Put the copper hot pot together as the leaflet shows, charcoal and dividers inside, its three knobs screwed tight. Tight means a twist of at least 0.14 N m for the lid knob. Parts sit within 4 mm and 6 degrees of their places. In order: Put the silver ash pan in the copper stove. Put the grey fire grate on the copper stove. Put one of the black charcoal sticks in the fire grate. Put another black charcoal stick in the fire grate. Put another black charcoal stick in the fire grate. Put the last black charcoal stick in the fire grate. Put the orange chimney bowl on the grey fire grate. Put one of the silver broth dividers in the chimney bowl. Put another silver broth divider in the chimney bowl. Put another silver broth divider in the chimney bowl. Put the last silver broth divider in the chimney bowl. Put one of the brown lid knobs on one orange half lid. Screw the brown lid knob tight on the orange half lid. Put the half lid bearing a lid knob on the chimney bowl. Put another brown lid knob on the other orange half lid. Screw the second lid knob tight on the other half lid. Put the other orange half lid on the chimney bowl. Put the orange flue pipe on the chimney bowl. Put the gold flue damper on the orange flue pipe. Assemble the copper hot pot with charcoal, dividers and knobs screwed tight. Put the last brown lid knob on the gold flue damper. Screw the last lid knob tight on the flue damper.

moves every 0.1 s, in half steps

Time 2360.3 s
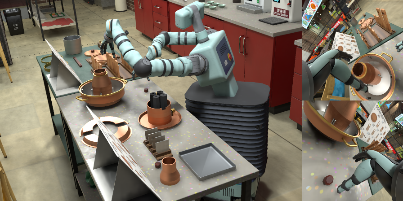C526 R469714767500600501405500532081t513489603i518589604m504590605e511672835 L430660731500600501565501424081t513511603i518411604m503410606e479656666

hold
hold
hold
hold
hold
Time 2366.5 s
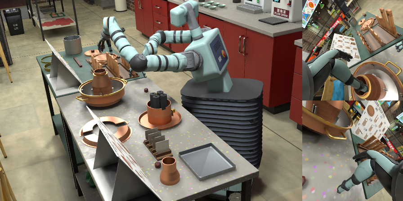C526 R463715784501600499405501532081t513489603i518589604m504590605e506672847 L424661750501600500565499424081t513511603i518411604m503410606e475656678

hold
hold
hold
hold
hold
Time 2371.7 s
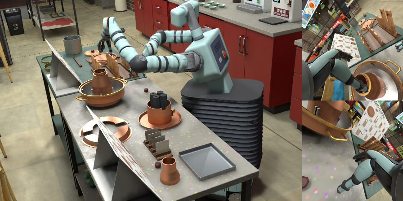C526 R463715783500600500405500532081t513489603i518589604m504590605e506673847 L424661747501600500564500424081t513511603i518411604m503410606e474656678

hold
hold
hold
hold
hold
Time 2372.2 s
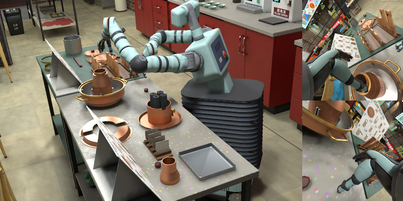C526 R464715782500600500405500532081t513489603i518589604m504590605e506672847 L424661747501600500565500424081t513511603i518411604m503410606e474656678

hold
hold
hold
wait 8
B497503500
B488512500
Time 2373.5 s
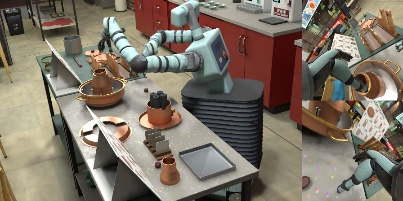C526 R464715782500600500405500532081t513489603i518589604m504590605e506672846 L424661747501600500565500424081t513511603i518411604m503410606e474656677

B479521500
B475524500
B479521501
B489512501
hold
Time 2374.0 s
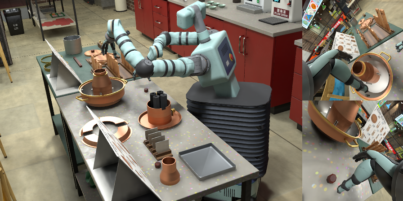C526 R470714766500600501405499532081t513489603i518589604m504590605e512672833 L431660730500600502565501424081t513511603i518411604m503410606e480656664

hold
hold
hold
hold
hold
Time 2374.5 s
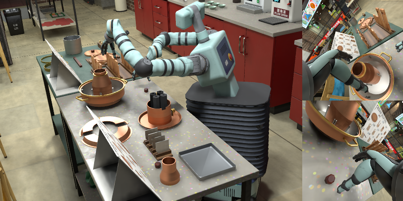C526 R470714768500600500405500532081t513489603i518589604m504590605e512672833 L430660732500600501565500424081t513511603i518411604m503410606e480656664

hold
hold
hold
hold
hold
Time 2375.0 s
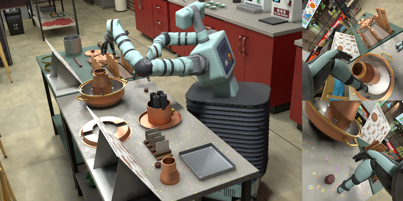C526 R469715768500600500405500532081t513489603i518589604m504590605e512672833 L430661733501600501565500424081t513511603i518411604m503410606e480656664

hold
B501499500
B508492500
B518482500
B524475500
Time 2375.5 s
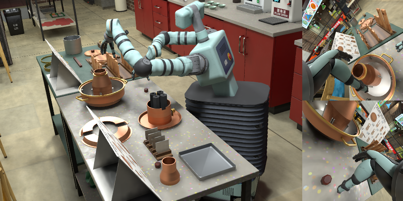C526 R468714772500600501405500532081t513489603i518589604m504590605e510673838 L429660736500600501565501424081t513511603i518411604m503410606e478656669

B524475499
B518481499
hold
hold
hold
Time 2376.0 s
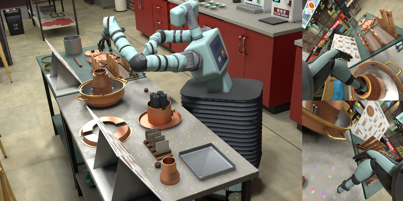C526 R464714784500600500405500532081t513489603i518589604m504590605e506672848 L424660748500600500565500424081t513511603i518411604m503410606e474656679

hold
hold
hold
hold
hold
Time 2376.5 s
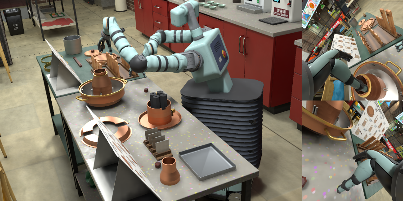C526 R463715784500600500405500532081t513489603i518589604m504590605e506672848 L424661748501600500564500424081t513511603i518411604m503410606e474656679

hold
hold
hold
hold
hold
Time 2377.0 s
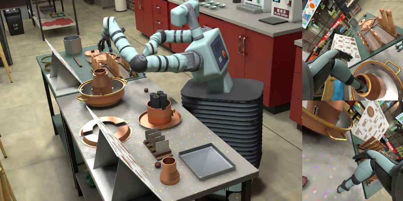C526 R463715783500600500405500532081t513489603i518589604m504590605e506672848 L424661748501600500565500424081t513511603i518411604m503410606e474656679

hold
hold
hold
hold
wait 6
B497502500
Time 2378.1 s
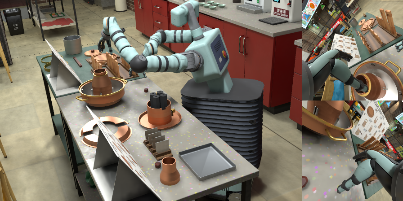C526 R464715783500600500405500532081t513489603i518589604m504590605e506672848 L424661748501600500565500424081t513511603i518411604m503410606e474656679

B489511500
B480521500
B474525500
B476523501
B486514501
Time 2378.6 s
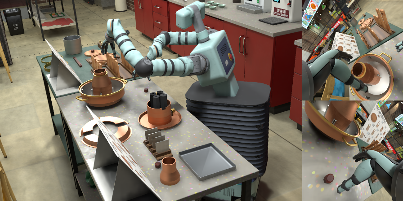C526 R470714767500600501405499532081t513489603i518589604m504590605e511672835 L431660731500600501565501424081t513511603i518411604m503410606e480656665

hold
hold
hold
hold
hold
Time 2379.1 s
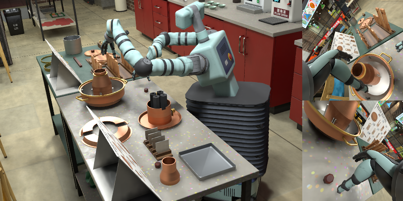C526 R470715768500600500405500532081t513489603i518589604m504590605e512672833 L430660733500600501565500424081t513511603i518411604m503410606e480656665

hold
hold
hold
hold
hold
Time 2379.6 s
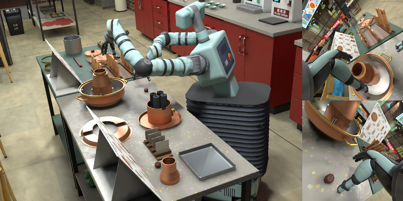C526 R469715769500600500405500532081t513489603i518589604m504590605e512672833 L430661733501600500565500424081t513511603i518411604m503410606e480656665

hold
hold
B501499500
B507494500
B518485499
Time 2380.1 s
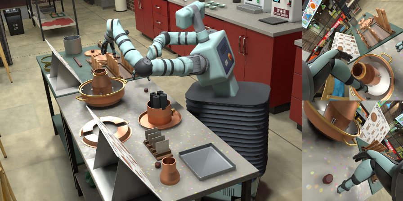C526 R469714770500600500405500532081t513489603i518589604m504590605e511672835 L430660734500600501565501424081t513511603i518411604m503410606e479656666

B526477498
B527476498
B521483499
hold
hold
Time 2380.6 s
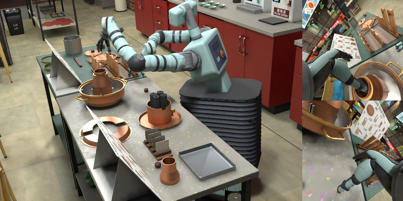C526 R462715785500600499405501532081t513489603i518589604m504590605e505672848 L422661750501600500564499423081t513511603i518411604m503410606e473656679

hold
hold
hold
hold
hold
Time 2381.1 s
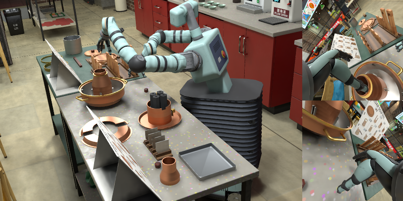C526 R462715784500600500405500533081t513489603i518589604m504590605e505673848 L423661749501600500564500423081t513511603i518411604m503410606e472656679

hold
hold
hold
hold
hold
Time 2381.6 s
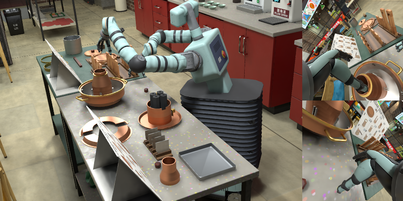C526 R462715783500600500405500532081t513489603i518589604m504590605e505672848 L423661748501600500564500423081t513511603i518411604m503410606e472656679

hold
hold
hold
hold
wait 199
R483482485492512503500 L486512486
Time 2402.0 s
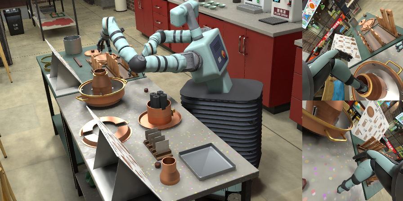C526 R462715783500600500405500532081t513489603i518589604m504590605e505672848 L423661748501600501564500423081t513511603i518411604m503410606e473656679

R464468468483526507500 L467530469500498500500
R451460456479536512500 L454544454
R442456450477540516500 L448552448
R446460452477540516500 L444554446498498501500
R453466459480536516500 L444554449498496501500
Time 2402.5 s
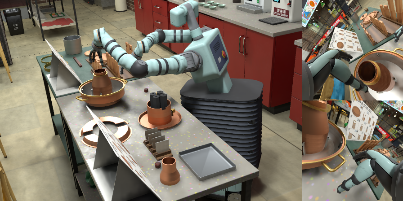C526 R448705771488598483421501561081t513489603i518589604m504590605e503667833 L410674735501600500565500424081t513511603i518411604m503410606e474662675

R464474468486528514500 L445556450
R474484476489520512500 L447558449499498503500
R487492487494510509500 L447558449499496503500
R498494497 L448558451
L450558454498498501500
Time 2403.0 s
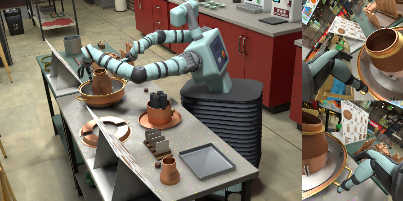C526 R441702765476595478432500573081t513489603i518589604m504590605e503666824 L393691721501600501567500426081t513511603i518411604m503410606e472670677

L452554457
L463540467498498501500
L478526478
L492510491
hold
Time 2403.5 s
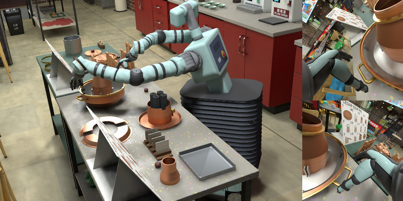C526 R441702765476595478432500573081t513489603i518589604m504590605e503666824 L384702713501600500568499426081t513511603i518411604m503410606e468675682

hold
hold
hold
L504494502
hold
hold
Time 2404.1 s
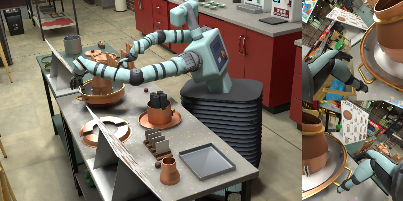C526 R441702765476595478432500573081t513489603i518589604m504590605e503666824 L384701713501600500568500427081t513511603i518411604m503410606e468675682

hold
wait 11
R503518501500502500500 L506516501
R503540501 L504538499499500503500
R503548501500502500500 L502550499
R504548499t500507501i500493501m500497500 L503550501t500492501i500506501m500503499
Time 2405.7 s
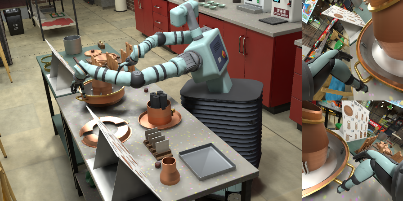C526 R441709765476595478433500574081t513489603i518589604m504590605e503670824 L384709713500600500568500427081t513511603i518411604m503410606e469678681

R506542501t500513501i500487501m500492500 L504542502t500486501i500511501m500508499
R504530502t500515501i500485501m500488500 L506530501t499483501i500514501m500512500
R504514502t500513500i500491501m500488500 L504514499t499485500i500512500m500513500
Rt500499500i500502500m500488500 Lt500501500i500499500m500513500
Rt500501500i500499500 Lt500497500i500502500m500501500
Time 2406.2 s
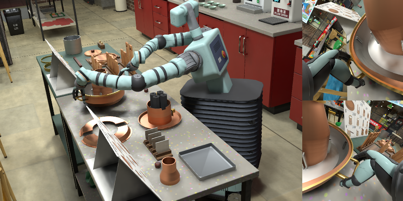C526 R441717765476595478433500574064t513501604i518580605m504575605e503674824 L384717713499600500568500427062t513498604i517420605m503426605e470682680

Rt500513501i499489501m500500499 Lt500486500i500510501m500499500
Rt501526498i499482500m500499499 Lt501474498i500518500m500502500
Rt501534496i499478499m500496499 L504496502t502467496i500522500m500507500
Rt502531496i500478499
Ri500477499 Lt502469495i499524499m500506499
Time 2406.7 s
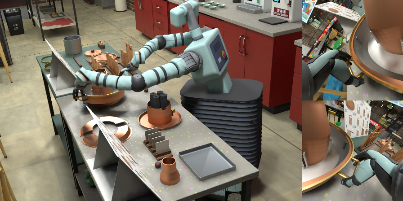C526 R441717765476595478433500574056t512506604i517578605m504570604e503675823 L384717712499600500568500427056t513494604i518422605m503430605e470682680

Lt502469495i499525499
Ri500478499
Li499523499m501502500
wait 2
R506470506 L508470504500500500500
R512448514500498500500 L516446509500498500500
R530450530498494501500 L539446522500496500500
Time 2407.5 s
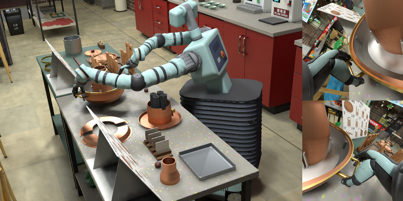C526 R441713766476595478433500574055t512507604i518579604m504569604e502672826 L385713713500600500569500427055t513494604i517422604m503431605e471680678

R548462547498490501500 L564460531500492500500
R555476557500490500500 L573474538500492500500e536474457
R553486558500490500500 L574484539500492500500
R551490558502490499500 L572490539502490499500
R552490556502490499500 L572488539502490499500
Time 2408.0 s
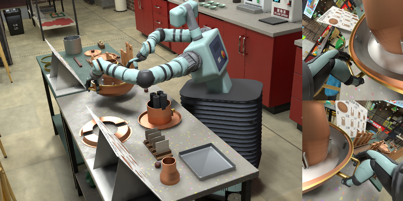C526 R455708782478594475426500567054t512507604i518579604m503569604e505669847 L405708724499600500576500435055t513494604i517422604m503431605e481671666

R554490555502488499500 L574488539502492499500
R553488558502488499500 L574488539502492499500
R552488556500490500500e528514568 L574488539502492499500
R551490555500490500500e531516561 L572488539499492498500
R543490546502490499500e530510552 L560490532499494498500
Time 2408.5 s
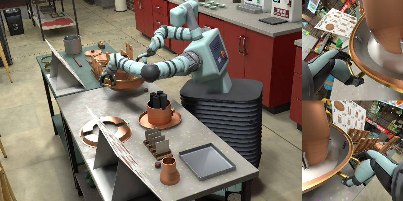C526 R469707797480594474420500560054t512507604i518579604m503569604e512669866 L424707735499600499581501442055t513494604i517422604m503431605e488662661

R533492535t504526496i499477500e524506539 L546490525502496499500
R519492518500496500500e514504522 L528490513502498499500
R508492504e504504507
Re500504500 L503492501t500469494i500524499
hold
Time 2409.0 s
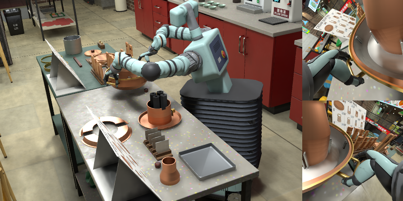C526 R472707801481594473418500558054t512508604i517580604m503569604e516670871 L428707737500600500582500443055t513494604i518421604m503431605e489661661

L506490501
R506484501e504480499 L507482500e494502502
R507470500501500502500e511456498 L507468500e496496501
R507458500e517446496 L507456500e497490502
R507450500e521444496 L507450500499502503500e495484503
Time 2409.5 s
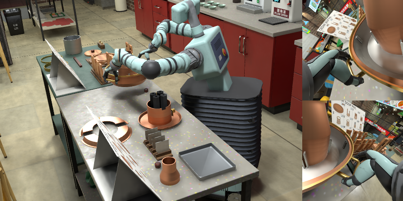C526 R472701801480594474418499558054t512508604i517580604m503569604e518661871 L428701737499600500582501443055t513493604i518421604m503430605e489658661

R506444501e524440496 L506444501e496480505
R506442501e523438494 L506440501e496476505
R504448502501500502500e520450494 L506448501e496478505
R504450502e518454495 L504450502e497476507
R503458501e518460495 L503458501e499478506
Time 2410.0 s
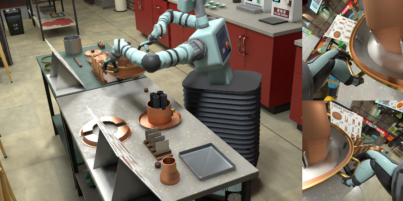C526 R472688801480594474418498558054t512508604i517580604m503569604e524644869 L428688737499600500582501443055t513493604i518421604m503430605e490650661

R503454501e518460495 L506454501e499474506
R506450501e518456495 L506450501501502502500e500470507
R506454501e517458496 L506452501e500472507
R506460501e516464494 L506458501e498474508
R504452502e517460496 L504452502e499470510
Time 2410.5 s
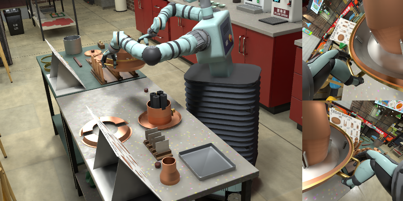C526 R472678801480594474418499558054t512508604i517580604m503569604e529633867 L428677737499600500582501443055t513493604i518421604m503430605e491641662

R504450502t505525497e516458494 L504450502e499466510
R504456502e514462496 L506454501e499468510
R506458501e513464494 L506456501e499470510
R503454501e513462494 L504454502500502500500e499468510
R503454501t504526496i500475499m500499500e513462494 L504454502e499468510
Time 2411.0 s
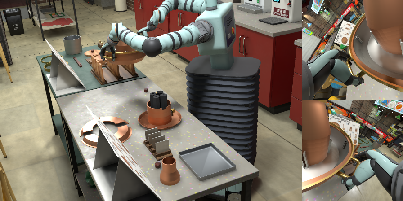C526 R472667801480595474418499558055t513507604i517580604m503569604e533621866 L428666737499600500582501443055t513493604i518421604m503430605e492631664

R504452502e513462494 L506454501e499466510
R504452502500500500500e513462494 L506452501e499464510
R504458502i499476500e511464495 L504456502500500500500e499466510
R504468502e508472494 L504466502e499472510
R504480502499500498500e505486497 L504478502e498484508
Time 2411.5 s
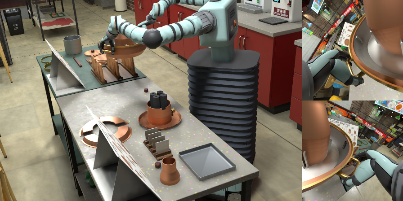C526 R472658801481595474418499558054t513507604i517580604m503569604e536611864 L428658737499600500583501444055t513493604i518421604m503430605e493621665

Re501502497 L504488502498502501500t501471495m501505499
hold
L506488501500502500500
hold
hold
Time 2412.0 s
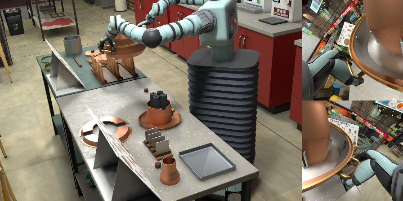C526 R472658801481595473418500558054t513507604i517580604m503569604e536612864 L428658737500600500583500444055t513493604i518421604m503431604e493621665

B500500501
B498503510
B494508525
B490513540
R507488488501500502500 B487517552
